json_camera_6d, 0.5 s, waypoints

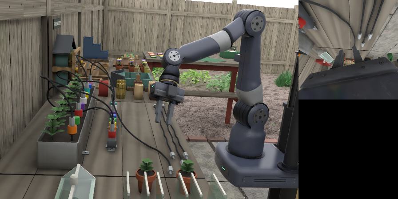R 47 70 1113, -15 94 -29, 90 25 34, 29. Base. Camera 472, 7 -96 -26
{"arm": {"position": [0.047, 0.070, 1.113], "rotation": [-0.399, 0.211, 0.892, 0.904, 0.254, 0.344], "gripper": 0.029}, "base": [0.000, 0.000, 0.000]}

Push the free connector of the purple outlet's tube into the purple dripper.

{"arm": {"position": [0.076, 0.139, 1.044], "rotation": [0.007, 0.505, 0.863, 0.994, 0.091, -0.062], "gripper": 0.029}, "base": [0.000, 0.000, 0.000]}
